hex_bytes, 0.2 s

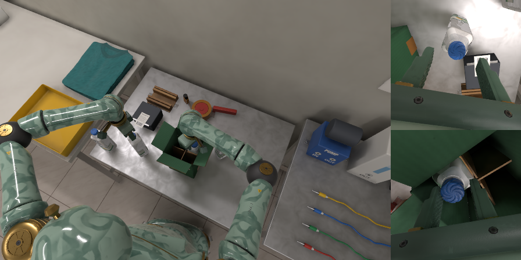R -29 943 354, 0 100 0, -72 0 -69, 39. L -303 900 390, 1 100 -1, -68 1 73, 60. Base. Camera 1887, -2 91 41, 100 2 0

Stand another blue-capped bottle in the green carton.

800800800800800800A6180080080080080080073D800800800
